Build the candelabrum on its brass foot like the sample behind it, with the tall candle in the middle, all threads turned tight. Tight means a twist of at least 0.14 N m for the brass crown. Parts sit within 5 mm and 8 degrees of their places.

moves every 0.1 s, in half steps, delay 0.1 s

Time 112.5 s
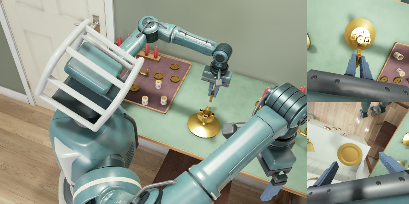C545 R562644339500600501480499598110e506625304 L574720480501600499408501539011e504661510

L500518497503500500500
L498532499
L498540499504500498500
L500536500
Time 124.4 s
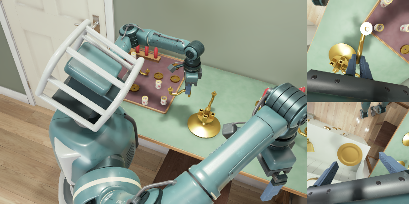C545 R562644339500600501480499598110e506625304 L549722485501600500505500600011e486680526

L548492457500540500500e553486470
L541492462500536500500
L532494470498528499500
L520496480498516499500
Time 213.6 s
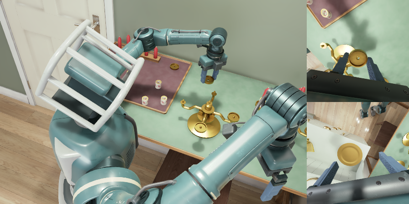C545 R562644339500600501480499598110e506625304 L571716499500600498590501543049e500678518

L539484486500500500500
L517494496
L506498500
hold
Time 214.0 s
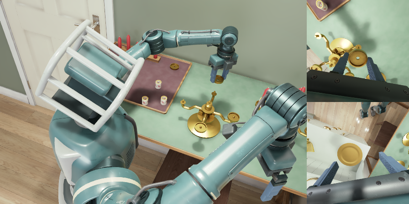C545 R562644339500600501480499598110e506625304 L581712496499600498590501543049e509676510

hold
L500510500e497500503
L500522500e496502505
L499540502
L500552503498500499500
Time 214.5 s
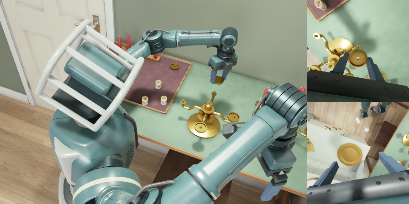C545 R562644339500600501480499598110e506625304 L581714496500600498590501543049e509676511

L500558500
L500550500
L500538500
L500526500
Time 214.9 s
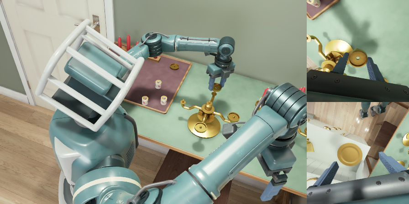C545 R562644339500600501480499598110e506625304 L581725496500600498590501543049e508681513

L501518498
L498518499
L498520499
L500520500
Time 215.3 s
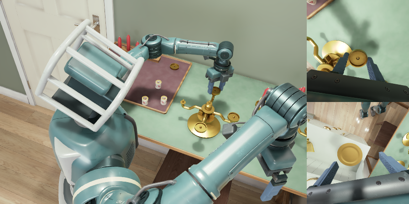C545 R562644339500600501480499598110e506625304 L581730496500600498590501543049e507683513

L500512500
hold
hold
L500500500500500500512
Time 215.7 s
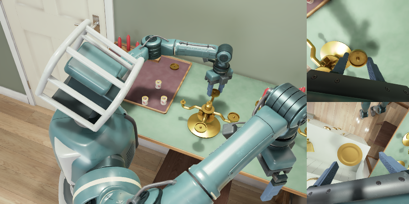C545 R562644339500600501480499598110e506625304 L581733496500600498590501543049e507685513

hold
hold
hold
L500498500
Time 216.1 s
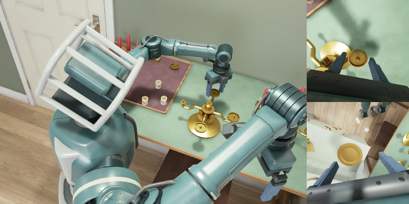C545 R562644339500600501480499598110e506625304 L581733496500600498590501543061e507685513

L500488500
L499476504
L488468526
L475470553500500500505
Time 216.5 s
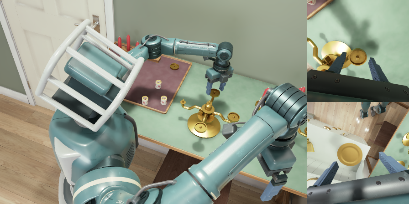C545 R562644339500600501480499598110e506625304 L581731496500600498590501543061e507684513

L463488576e458488533
L455508588
L452522594
L452526594
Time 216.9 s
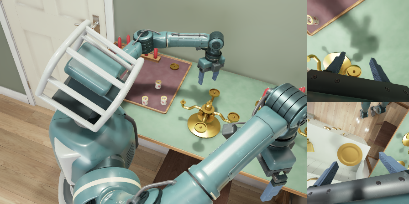C545 R562644339500600501480499598110e506625304 L573728513501600498590501543066e499682519

L454526595503500500500
L455526594
L454526592
L454526592
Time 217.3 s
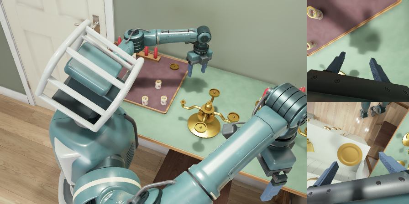C545 R562644339500600501480499598110e506625304 L564733530501600499590500543066e489685525

L452526594e465502512
L454526595
L455524594
L455526591503500500500
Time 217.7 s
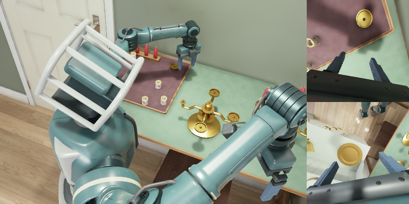C545 R562644339500600501480499598110e506625304 L553739552501600499590500543066e482686528

L457524585
L461522578
L473516556
L482510535
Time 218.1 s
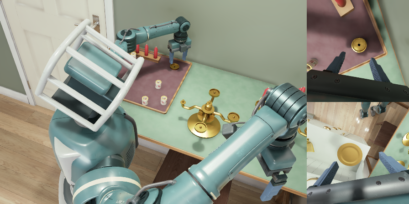C545 R562644339500600501480499598110e506625304 L544744569501600500590499543066e480688528

L494504516
hold
hold
hold
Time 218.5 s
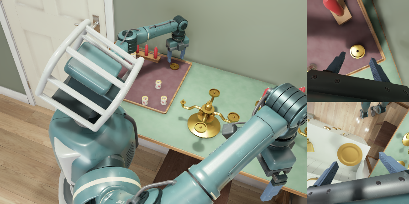C545 R562644339500600501480499598110e506625304 L543745572501600500591499542066e481689528

L498510499
L498524499
L500544500
L502554501
L500550500
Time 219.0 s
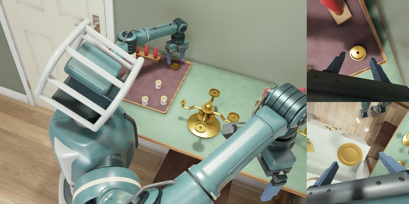C545 R562644339500600501480499598110e506625304 L543748572501600500590499543066e481691528

L500534500
L500516500
hold
hold
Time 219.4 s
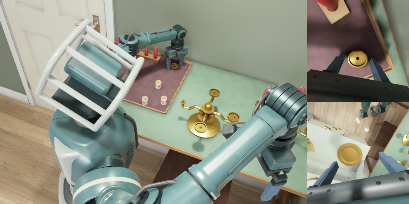C545 R562644339500600501480499598110e506625304 L543757572501600500590499543066e482694527

L500500500500500500478
hold
hold
hold
hold
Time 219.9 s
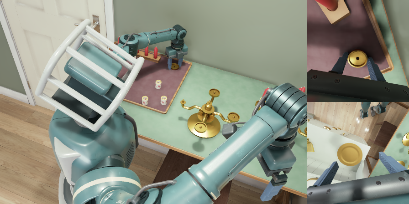C545 R562644339500600501480499598110e506625304 L543757572501600500590499543049e482694527

hold
L500498500
L500486497
L501470490
L501450466e465472512
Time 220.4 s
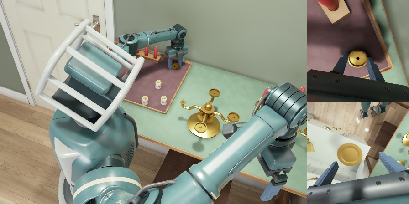C545 R562644339500600501480499598110e506625304 L543756572501600500590499543049e482693528

L500440436
L498440411
L500446397498500499500
L501452392
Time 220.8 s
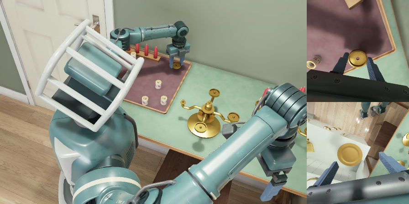C545 R562644339500600501480499598110e506625304 L543744558501600501590499543049e473688530

L501454392
L501454389
L502454388
L501456389
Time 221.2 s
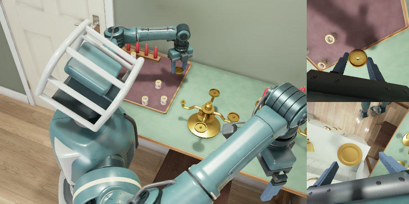C545 R562644339500600501480499598110e506625304 L543734535502600500591498542049e467687531

L502454388498500499500e511482496
L502454388e522482496
L502454388e532486494
L503456391e540484490
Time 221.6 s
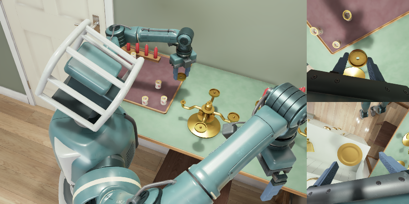C545 R562644339500600501480499598110e506625304 L543725512503600500590498543049e469684531

L503454391497500500500e545482489
L502456395e551482484
L501460405e550480483
L501472429
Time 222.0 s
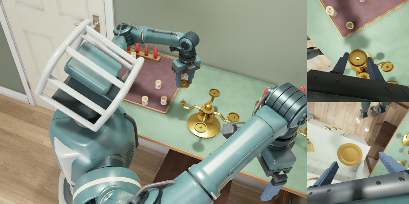C545 R562644339500600501480499598110e506625304 L544717492503600499590498543049e479681528

L501482453498500499500
L500492479
hold
hold
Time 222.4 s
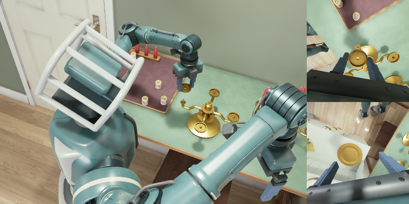C545 R562644339500600501480499598110e506625304 L544713481503600499590498543049e485678526

hold
L500500500
L500502500
L500510500
L500520500
L500538500
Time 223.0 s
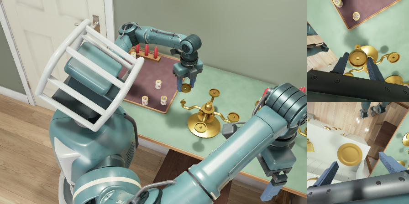C545 R562644339500600501480499598110e506625304 L544713481503600499590498543049e485678526

L500552500
L499558502
L500550500
L500538500
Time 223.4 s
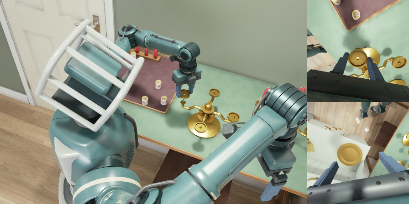C545 R562644339500600501480499598110e506625304 L544723481503600499590498543049e483682527

L500524500
L500520500
L500520500
L500520500
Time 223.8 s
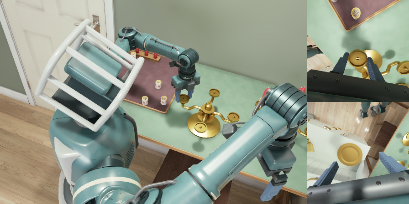C545 R562644339500600501480499598110e506625304 L544729481503600499590498543049e483684527

L500518500
hold
hold
hold
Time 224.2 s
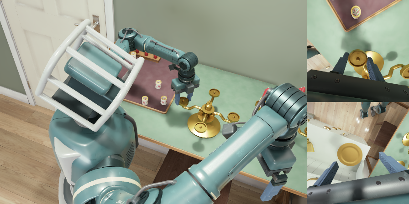C545 R562644339500600501480499598110e506625304 L544733481503600499590498543049e483686528

L502500501500500500512
hold
hold
hold
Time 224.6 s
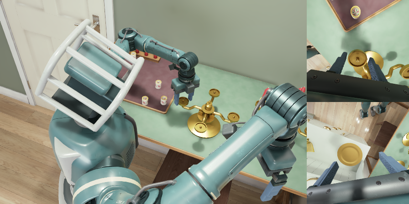C545 R562644339500600501480499598110e506625304 L544733482503600499590498543058e483686528

L500494497
L500482500
L489468506
L467456519
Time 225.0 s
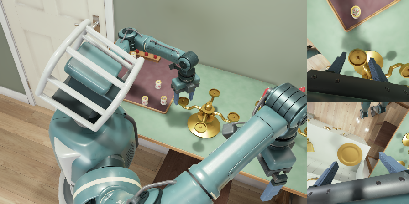C545 R562644339500600501480499598110e506625304 L544731481503600499590498543061e483685527

L443462532500500500505
L422482546
L411504553
L407518554500500503500
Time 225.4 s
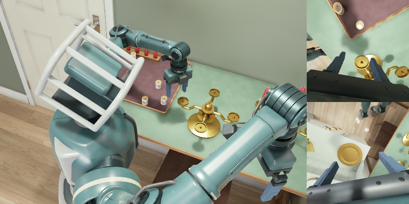C545 R562644339500600501480499598110e506625304 L534725488503600499590497543066e471684531

L409524553
L411526553
L410526554
L409528553e378510473
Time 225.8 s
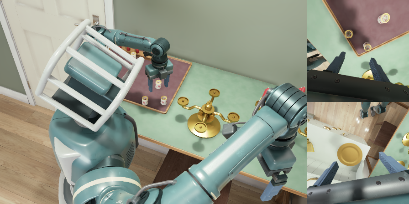C545 R562644339500600501480499598110e506625304 L515729499503600499590498543066e446686531

Re500502503 L409528553502500501500e383514461
L409528553e387514449
L411526553
L411526553
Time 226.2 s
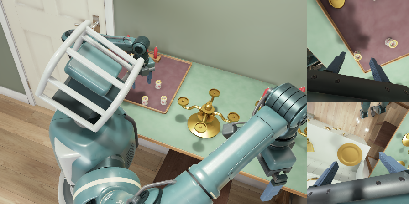C545 R562644339500600501480499598110e506625304 L498734508502600499590498543066e420689523

L409526553500500503500
L409526553e425506431
L413528551e433506434
L418526548502500501500e445502438
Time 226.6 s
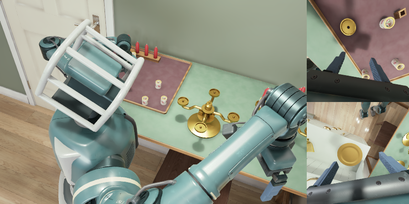C545 R562644339500600501480499598110e506625304 L477740520502600499590499543066e401689509

L435520538e461502453
L455512527
L477506514
hold
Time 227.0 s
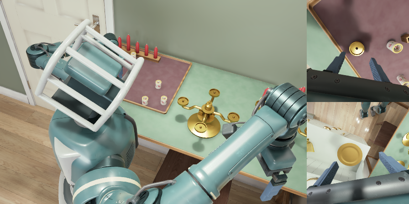C545 R562644339500600501480499598110e506625304 L463745528501600500590499543066e393690498

L499500502
hold
hold
L500512500
L500524500
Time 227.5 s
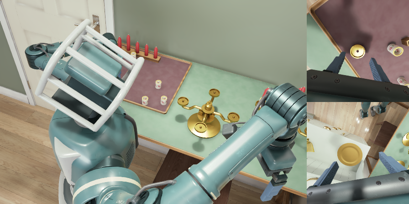C545 R562644339500600501480499598110e506625304 L462745529501600500590499543066e393690498

L500544500
L501554498e505510504
L500548500e503512503
L500532500
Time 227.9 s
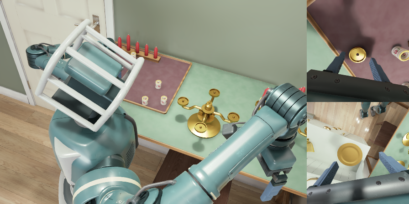C545 R562644339500600501480499598110e506625304 L462753529501600500590499543066e393690498

L500516500
hold
hold
L500500500500500500478
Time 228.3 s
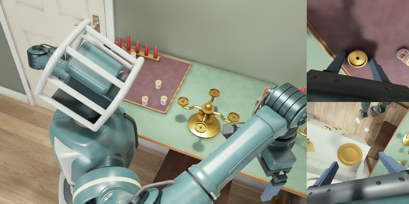C545 R562644339500600501480499598110e506625304 L462757529501600500590499543066e393691498

hold
hold
hold
L500498500
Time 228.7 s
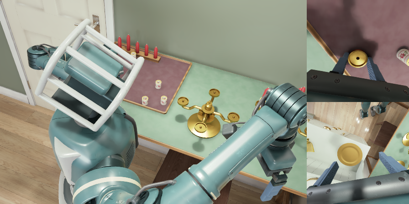C545 R562644339500600501480499598110e506625304 L462757529501600500590499543049e393691498

L501486498
L507470495
L530454484500498500500
L555442471500496500500e529500536
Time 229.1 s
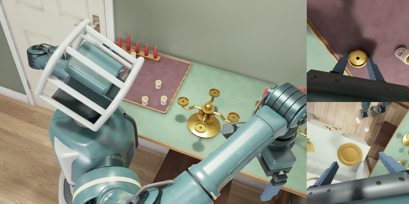C545 R562644339500600501480499598110e506625304 L462755529501600500590499543049e393691498

L575442460500496500500e546502554
L589450453500494500500e561504567
L596456448500494500500
L596458448500494500500
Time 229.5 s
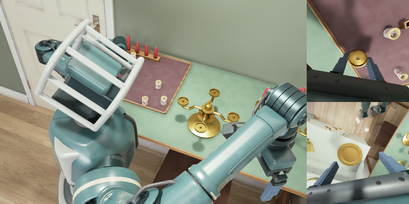C545 R562644339500600501480499598110e506625304 L476743521501600500589499546049e402691509

L594458447498494499500
L594458447498492499500
L596458448500492500500
L596458448500492500500
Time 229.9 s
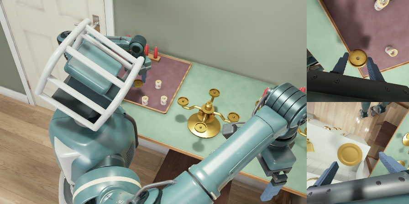C545 R562644339500600501480499598110e506624304 L496734510501600500587499550049e422688524

L596460448498494499500
L594460447498494499500
L594458447500494500500
L594458447500494500500
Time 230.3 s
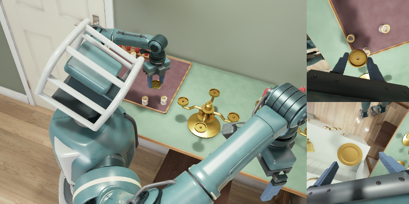C545 R562644339500600501480499598110e506624304 L516726500501600500584500554049e449685531

L594458447500494500500
L594458447500492497500e615472475
L596458448500492497500e610466466
L596458448501494498500
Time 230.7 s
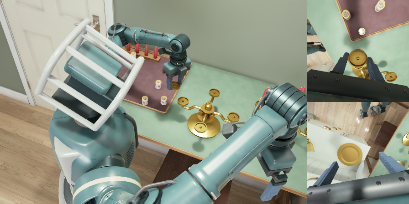C545 R562644339500600501480499598110e506625304 L536717489500600500581500558049e475681529

L594458447500494500500
L593458448498494499500
L589460450498494499500e580468442
L581464454501494498500e565456440
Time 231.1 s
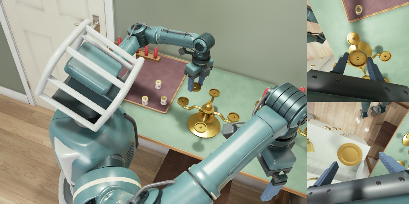C545 R562644339500600501480499598110e506625304 L556708478500600499578500562049e497675520

L560474468501496498500e544462453
L538482480
L518492492
hold
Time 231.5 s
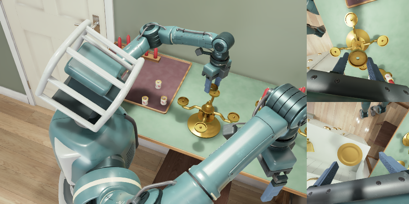C545 R562644338500600501480499598110e506625304 L569703471500600500577500564049e508668510

hold
hold
hold
L500510500
L500522500
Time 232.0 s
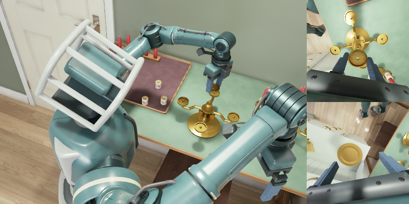C545 R562644339500600501480499598110e506625304 L570702470501600500577500564049e508668509

L500540500
L500554500
L499558502
L499552502498500499500
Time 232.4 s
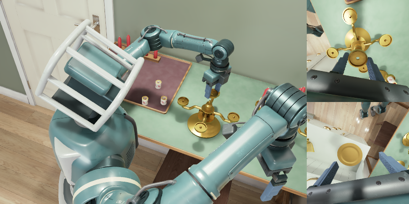C545 R562644339500600501480499598110e506625304 L570711470501600500577500564049e508671511

L500538500
L500526500
L500518500
L500518500e499500502
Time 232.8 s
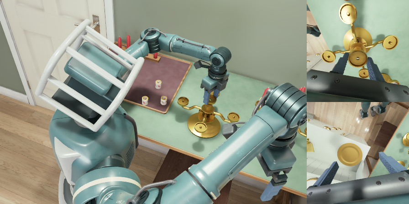C545 R562644339500600501480499598110e506625304 L570718470501600499577500564049e507675512

L500520500
L500518500
L500512500
L500504500
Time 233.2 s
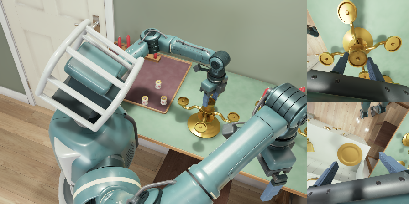C545 R562644339500600501480499598110e506625304 L570722470501600499577500564049e507676513

hold
hold
L500502500500500500512
hold
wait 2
